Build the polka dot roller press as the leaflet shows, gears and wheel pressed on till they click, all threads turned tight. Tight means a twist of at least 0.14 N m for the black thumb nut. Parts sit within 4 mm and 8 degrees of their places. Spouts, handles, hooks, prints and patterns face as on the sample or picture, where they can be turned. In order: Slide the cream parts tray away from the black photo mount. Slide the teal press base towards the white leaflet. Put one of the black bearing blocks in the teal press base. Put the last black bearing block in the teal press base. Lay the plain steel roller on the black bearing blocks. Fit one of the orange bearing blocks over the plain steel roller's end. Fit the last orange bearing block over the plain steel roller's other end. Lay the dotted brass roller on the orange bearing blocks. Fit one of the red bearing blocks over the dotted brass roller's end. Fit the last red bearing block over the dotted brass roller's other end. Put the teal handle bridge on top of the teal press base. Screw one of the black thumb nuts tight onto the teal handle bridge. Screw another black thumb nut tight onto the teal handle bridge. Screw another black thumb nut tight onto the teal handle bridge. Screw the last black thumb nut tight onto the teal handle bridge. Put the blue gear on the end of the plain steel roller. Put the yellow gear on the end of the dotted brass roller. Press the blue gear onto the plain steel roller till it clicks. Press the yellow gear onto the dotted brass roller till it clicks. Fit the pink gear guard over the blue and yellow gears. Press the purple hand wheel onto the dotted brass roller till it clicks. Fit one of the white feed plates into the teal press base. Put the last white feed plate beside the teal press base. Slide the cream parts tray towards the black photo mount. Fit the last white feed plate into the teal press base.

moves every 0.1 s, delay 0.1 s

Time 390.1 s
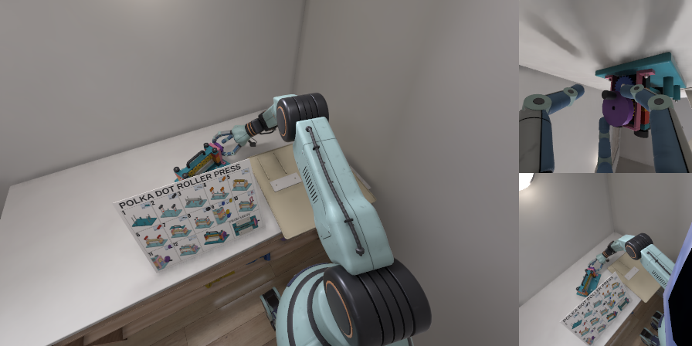C554 R457666405415552494486466407061t500457646i532515649m467517647e526577345 E474554

R498500497
R499500498
hold
hold
hold
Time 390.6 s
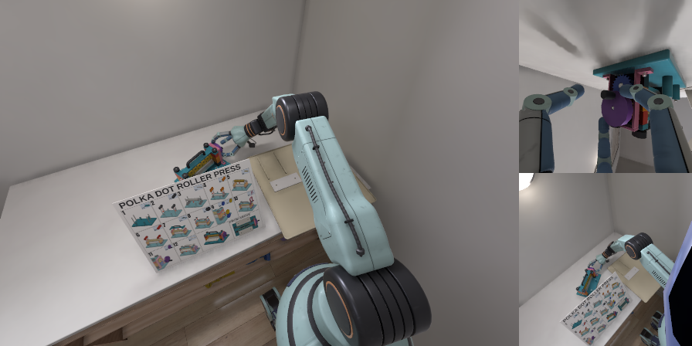C554 R457665405415552494486466407060t500457646i531514648m466516647e526576344 E474554

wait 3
R500500500
R501500501
R501501502
R502500503
R502500502
hold
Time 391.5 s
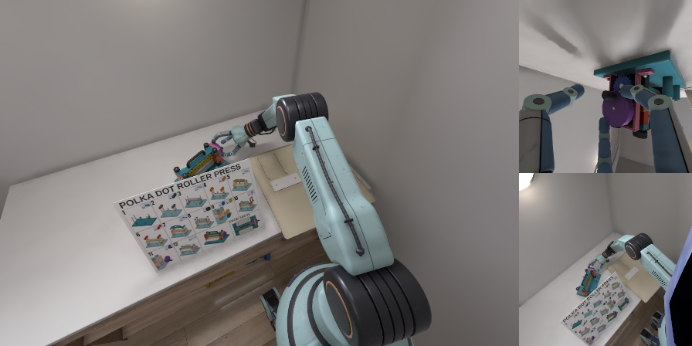C554 R457665406415552494486466407061t500457646i531515649m466517648e526577345 E474554

hold
hold
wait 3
R500500501i498499500m503500500
R500499502i500499500m501500500
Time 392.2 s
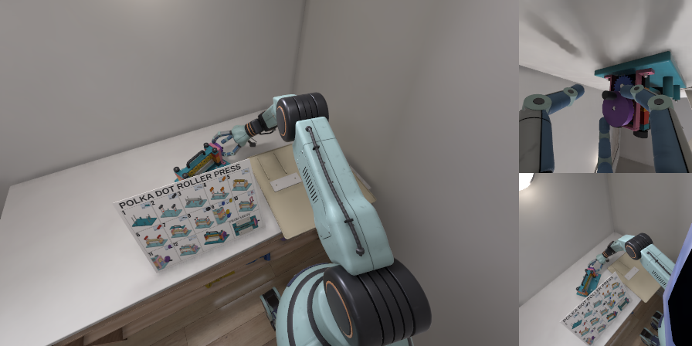C554 R457666406415552494486466407062t500457646i532516649m466518648e526577345 E474554

R499499502t500498500i502501500m498501500
R500499503t500495500i503502499m496502499
R503498504501499499500t500494500i509506498m492505499
R509497505502499498500t500499500i510508497m495504499
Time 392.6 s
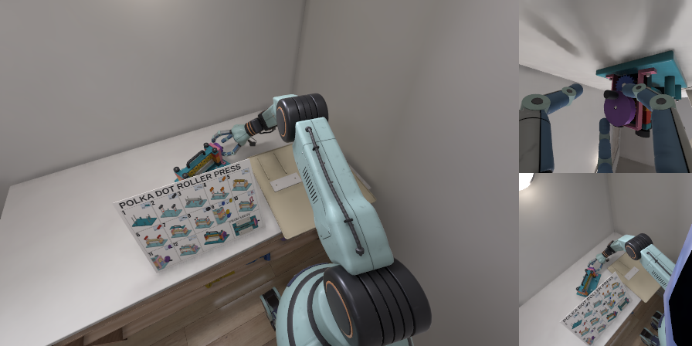C554 R458665407415553493487467407071t500452646i536518648m462520647e526578345 E474554

R520494508504499496500t500502500i505505498
R532492509506498493500i500502500m500501500
R546490507508496489500i498500500
R556489504510495486500
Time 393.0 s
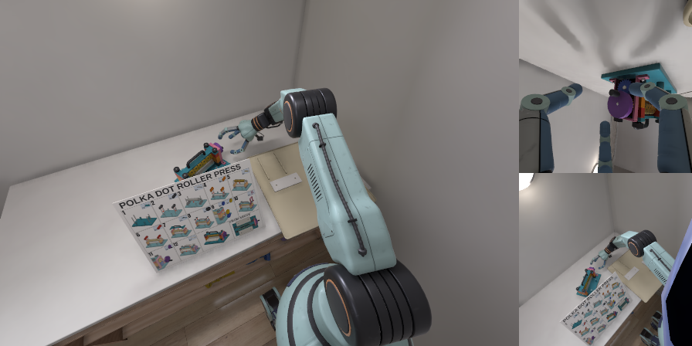C554 R475661411423564496487479403076t500454646i540523647m460522647e532571344 E474554

R562489499511495485500m501500500
R563491495510494486500i499500500
R563493492509494486500
R563494490509494486500
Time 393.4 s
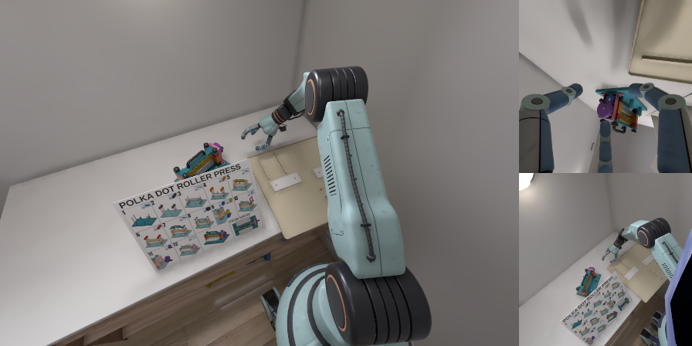C554 R503658409438579502492496400075t500454646i540523647m460523647e542557340 E474554

R564495488509494485500
R563496487508493485500
R562497486507493485500
R563499486507493485500
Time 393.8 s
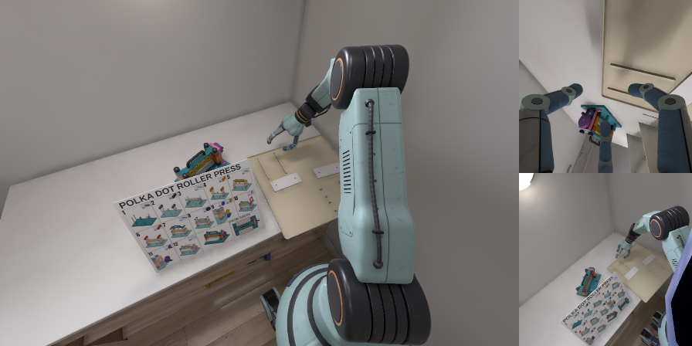C554 R528657404453588507501508400075t500454646i540523647m460523647e550546333 E474554

R563501485507492485500
R562504484507492484500
R560508484507492483500
R556513485506491482500
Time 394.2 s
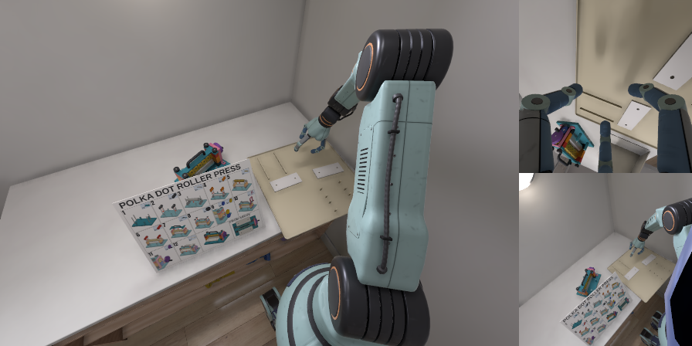C554 R556659398473596513516518403075t500454646i539523647m460523647e557539328 E474554

R548516487505492483500
R537518490505493486500
R523516494503495490500
R511512496501497494500
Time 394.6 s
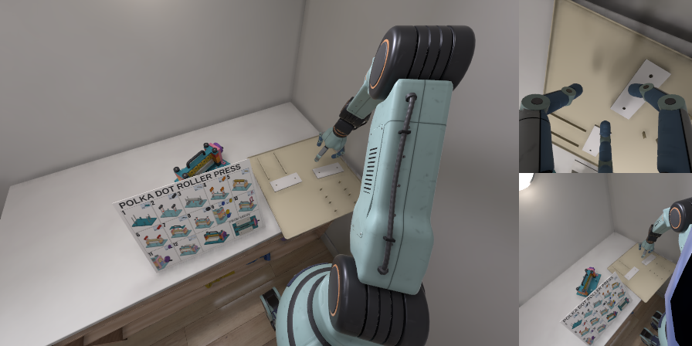C554 R573666394491598518529520406075t500454646i539523647m461523647e561539327 E474554

R504506499501499497500
R501502500
hold
hold
